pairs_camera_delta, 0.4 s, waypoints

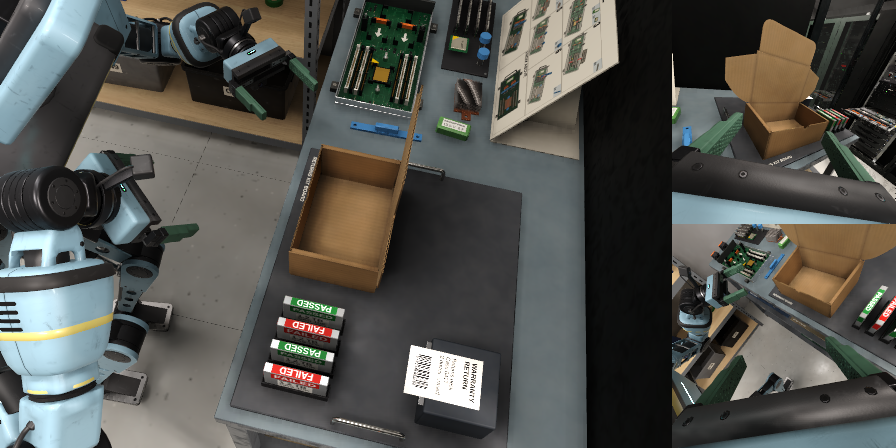R -241 -38 816, 38 -6 92, 59 78 -19, 110. L -90 -232 1055, 65 70 -30, -75 52 -41, 110. Base. Camera 942, 6 -52 -85

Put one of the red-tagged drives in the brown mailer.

R: position x=-1 y=+1 z=-1 | L: position x=-1 y=+0 z=-1 rotation rx=+0.0 ry=+0.1 rz=+0.0 | base forward=+27 left=+47 turn_left=-4.9
